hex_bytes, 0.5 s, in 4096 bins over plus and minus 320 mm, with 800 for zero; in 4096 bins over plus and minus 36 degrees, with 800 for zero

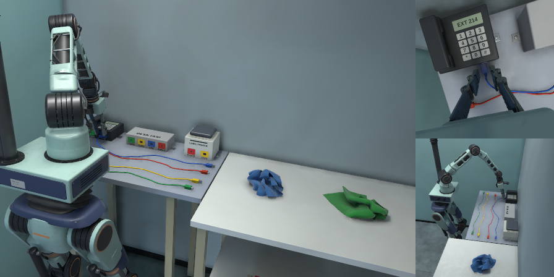R -482 720 1669, 8 96 26, 96 -1 -28, 30. Base. Camera 783, 3 40 92, 100 -7 0

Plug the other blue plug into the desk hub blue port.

7BCA466E17147F5B5FC80800800800
